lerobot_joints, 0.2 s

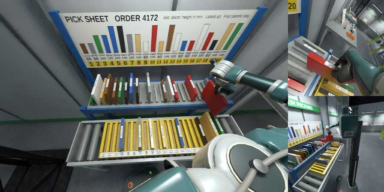R joints 85 104 -102 104 -129 88 -59, 292 -631 1076, 7 -3 -100, -39 -92 0, 4, tips 15 33 124, 16 60 125, 6 44 64, -10 41 57, -21 41 52. Torso joints 861. Base. Head -26 52. Camera 119 -41 1575, 55 -27 -79, -44 -90 0
{"j1.pos": 85.0, "j2.pos": 103.9, "j3.pos": -101.7, "j4.pos": 104.3, "j5.pos": -128.6, "j6.pos": 87.7, "j7.pos": -58.5, "grip.pos": 4, "thumb_x.pos": 15.3, "thumb_y.pos": 33.5, "thumb_z.pos": 123.6, "index_x.pos": 15.7, "index_y.pos": 59.5, "index_z.pos": 124.9, "middle_x.pos": 6.4, "middle_y.pos": 44.5, "middle_z.pos": 64.2, "ring_x.pos": -9.8, "ring_y.pos": 41.2, "ring_z.pos": 56.7, "little_x.pos": -21.3, "little_y.pos": 40.7, "little_z.pos": 51.7, "t1.pos": 860.6, "forward.pos": 0.0, "left.pos": 0.0, "turn_left.pos": 0.0, "pan.pos": -26.1, "tilt.pos": 52.1}

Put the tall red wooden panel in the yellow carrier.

{"j1.pos": 86.5, "j2.pos": 112.5, "j3.pos": -104.2, "j4.pos": 114.0, "j5.pos": -130.6, "j6.pos": 89.5, "j7.pos": -57.9, "grip.pos": 0, "thumb_x.pos": 20.3, "thumb_y.pos": 69.9, "thumb_z.pos": 104.9, "index_x.pos": 23.4, "index_y.pos": 23.9, "index_z.pos": 104.3, "middle_x.pos": 6.4, "middle_y.pos": 44.8, "middle_z.pos": 63.1, "ring_x.pos": -10.4, "ring_y.pos": 41.6, "ring_z.pos": 56.4, "little_x.pos": -21.2, "little_y.pos": 41.7, "little_z.pos": 50.9, "t1.pos": 864.0, "forward.pos": 0.0, "left.pos": 0.0, "turn_left.pos": 0.0, "pan.pos": -25.9, "tilt.pos": 52.0}
